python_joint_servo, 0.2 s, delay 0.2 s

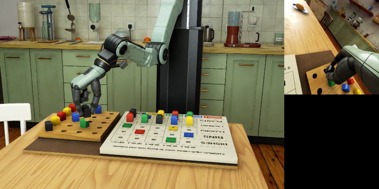R joints 14 29 79 -21 -75 34, 728 -222 115, 2 -1 -100, 66 -75 2, 9, tips 19 36 149, 21 74 150, 8 52 80, -13 50 71. Torso joints 648. Camera 1775 248 463, -94 -23 -25, -24 97 1
arm.servo_j([0.248, 0.501, 1.378, -0.366, -1.317, 0.591])
arm.gripper.move(0.009)
arm.move_thumb(0.019, 0.036, 0.149)
arm.move_index(0.021, 0.074, 0.150)
arm.move_middle(0.008, 0.052, 0.080)
arm.move_ring(-0.013, 0.050, 0.071)
torso.move(0.648)

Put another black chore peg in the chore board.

arm.servo_j([0.063, 0.428, 1.517, -0.572, -1.588, 0.961])
arm.gripper.move(0.000)
arm.move_thumb(0.021, 0.051, 0.144)
arm.move_index(0.023, 0.059, 0.146)
arm.move_middle(0.008, 0.053, 0.077)
arm.move_ring(-0.013, 0.051, 0.068)
